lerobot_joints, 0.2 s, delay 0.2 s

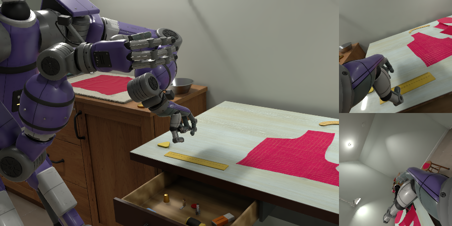R joints 47 -13 -22 133 2 -60 91, 516 55 407, 45 89 13, 90 -44 -4, 96, tips 15 -12 123, 21 106 124, 4 106 125, -13 107 122. L joints 87 62 -90 130 -144 111 -13, 403 306 63, 30 1 -95, 5 -100 1, 29, tips 16 -16 107, 16 -78 108, 6 -43 74, -10 -40 66. Torso joints 400. Camera 1034 -572 524, -59 74 -33, 79 61 -5
{"right_j1.pos": 46.9, "right_j2.pos": -12.7, "right_j3.pos": -21.6, "right_j4.pos": 133.0, "right_j5.pos": 2.3, "right_j6.pos": -60.0, "right_j7.pos": 90.8, "right_grip.pos": 100, "right_thumb_x.pos": 15.0, "right_thumb_y.pos": -12.0, "right_thumb_z.pos": 123.1, "right_index_x.pos": 21.1, "right_index_y.pos": 105.6, "right_index_z.pos": 124.2, "right_middle_x.pos": 3.9, "right_middle_y.pos": 106.3, "right_middle_z.pos": 125.3, "right_ring_x.pos": -12.5, "right_ring_y.pos": 106.7, "right_ring_z.pos": 121.6, "left_j1.pos": 87.5, "left_j2.pos": 62.1, "left_j3.pos": -89.6, "left_j4.pos": 130.1, "left_j5.pos": -144.3, "left_j6.pos": 110.6, "left_j7.pos": -12.6, "left_grip.pos": 30, "left_thumb_x.pos": 16.3, "left_thumb_y.pos": -16.3, "left_thumb_z.pos": 106.8, "left_index_x.pos": 16.2, "left_index_y.pos": -77.6, "left_index_z.pos": 107.8, "left_middle_x.pos": 6.2, "left_middle_y.pos": -43.3, "left_middle_z.pos": 73.8, "left_ring_x.pos": -10.0, "left_ring_y.pos": -40.1, "left_ring_z.pos": 65.9, "t1.pos": 400.0}

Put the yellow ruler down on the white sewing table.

{"right_j1.pos": 46.8, "right_j2.pos": -12.7, "right_j3.pos": -21.7, "right_j4.pos": 133.0, "right_j5.pos": 2.3, "right_j6.pos": -60.0, "right_j7.pos": 90.8, "right_grip.pos": 100, "right_thumb_x.pos": 14.9, "right_thumb_y.pos": -12.0, "right_thumb_z.pos": 123.1, "right_index_x.pos": 21.1, "right_index_y.pos": 105.6, "right_index_z.pos": 124.2, "right_middle_x.pos": 3.9, "right_middle_y.pos": 106.3, "right_middle_z.pos": 125.3, "right_ring_x.pos": -12.6, "right_ring_y.pos": 106.7, "right_ring_z.pos": 121.6, "left_j1.pos": 95.8, "left_j2.pos": 64.3, "left_j3.pos": -91.4, "left_j4.pos": 134.0, "left_j5.pos": -137.8, "left_j6.pos": 113.0, "left_j7.pos": -12.9, "left_grip.pos": 31, "left_thumb_x.pos": 15.9, "left_thumb_y.pos": -16.1, "left_thumb_z.pos": 106.9, "left_index_x.pos": 16.3, "left_index_y.pos": -77.9, "left_index_z.pos": 107.9, "left_middle_x.pos": 6.2, "left_middle_y.pos": -43.3, "left_middle_z.pos": 73.7, "left_ring_x.pos": -10.0, "left_ring_y.pos": -39.8, "left_ring_z.pos": 65.6, "t1.pos": 400.4}
